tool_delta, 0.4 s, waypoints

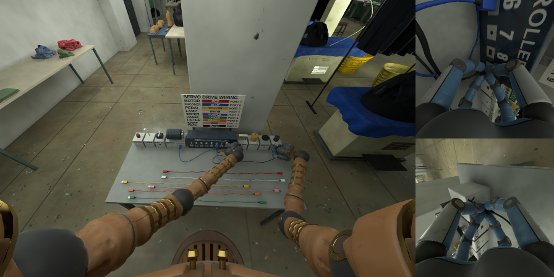R 549 919 653, -2 71 70, -74 46 -50, 12, tips 0 -14 175, 17 -4 175, -4 18 175, -11 0 173. L 192 921 665, 7 71 70, -70 -47 54, 12, tips 0 14 174, 17 5 176, -4 -17 175, -12 0 172. Base. Head 0 50. Camera 973, 0 77 64, 100 0 0

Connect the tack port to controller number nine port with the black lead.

R499499501501500500488t500501499i491504495m505492495r502500499 L497503501500500500488t500500500i491496496m504509496r502500500 B500500500 E502501
